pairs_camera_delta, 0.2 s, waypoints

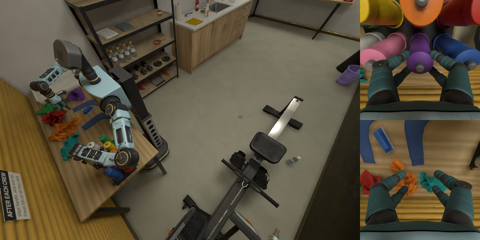R -930 -102 1052, 5 56 83, 71 57 -42, 53, tips 19 -35 131, 19 35 131, -19 34 131, -19 -34 131. L -549 293 899, 6 56 83, 70 57 -43, 34, tips 19 25 130, 19 -25 130, -19 -25 130, -19 24 131. Base. Camera 1869, -5 -56 -83

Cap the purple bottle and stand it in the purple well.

R: position x=+0 y=+0 z=+0 grip=+1 thumb thumb_x=+1 thumb_y=+0 thumb_z=-1 index index_x=+0 index_y=+0 index_z=+0 middle middle_x=+0 middle_y=+0 middle_z=+0 ring ring_x=+0 ring_y=+0 ring_z=+0 | L: position x=+0 y=+1 z=+0 grip=-8 thumb thumb_x=+0 thumb_y=+1 thumb_z=+0 index index_x=+0 index_y=-1 index_z=+0 middle middle_x=+0 middle_y=-1 middle_z=+0 ring ring_x=+0 ring_y=+1 ring_z=+0 | base forward=+0 left=+0 turn_left=+0.0
